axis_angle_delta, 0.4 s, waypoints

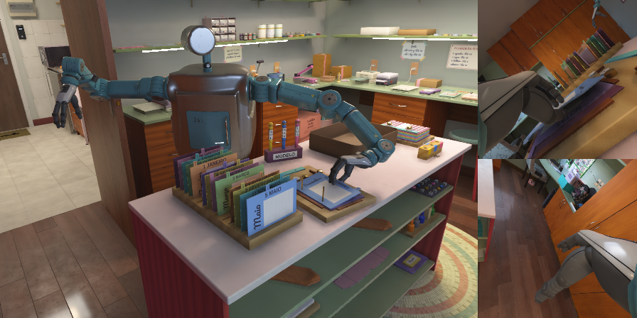R 432 -477 1049, 0 0 -100, 100 0 0, 96, tips 15 -12 123, 21 106 124, 4 106 125. L 458 539 851, 37 -52 -77, -47 61 -64, 14, tips 15 -31 124, 21 -60 125, 4 -61 125. Base. Camera 1562 395 1385, -91 -17 -38, -17 99 -3

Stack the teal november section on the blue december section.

left position: -0.4 0.5 0.2; gripper: 1.5; thumb: 0.0 0.0 0.0; index: 0.0 0.0 0.0; middle: 0.0 0.0 0.1
base: 0.0 0.0 0.0
